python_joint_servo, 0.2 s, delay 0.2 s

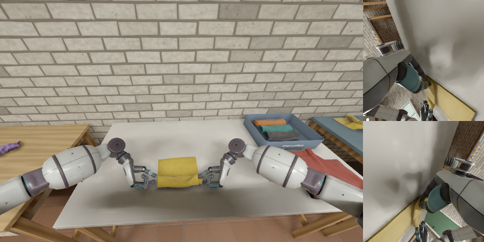R joints 60 50 -66 97 115 -77 168, 533 -109 832, 8 91 -40, -90 -11 -43, 0, tips 19 47 153, 25 69 154, 9 54 85. L joints 60 54 -67 96 118 -79 164, 531 154 836, 8 -91 -40, 90 -11 43, 0, tips 21 -43 153, 24 -73 155, 9 -55 93. Torso joints 518. Base. Head 0 38. Camera 175 0 1503, 79 0 -62, 0 -100 0
right.servo_j([1.040, 0.881, -1.156, 1.688, 2.014, -1.353, 2.932])
right.gripper.move(0.000)
right.move_thumb(0.019, 0.047, 0.153)
right.move_index(0.025, 0.069, 0.154)
right.move_middle(0.009, 0.054, 0.085)
left.servo_j([1.051, 0.948, -1.167, 1.676, 2.058, -1.383, 2.862])
left.gripper.move(0.000)
left.move_thumb(0.021, -0.043, 0.153)
left.move_index(0.024, -0.073, 0.155)
left.move_middle(0.009, -0.055, 0.093)
torso.move(0.518)
base.move(0.000, 0.000, 0.000)
head.move(-0.001, 0.663)

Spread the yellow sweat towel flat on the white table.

right.gripper.move(0.005)
right.move_thumb(0.021, 0.040, 0.154)
right.move_index(0.023, 0.076, 0.155)
right.move_middle(0.009, 0.054, 0.093)
left.move_thumb(0.022, -0.043, 0.153)
left.move_middle(0.009, -0.055, 0.092)
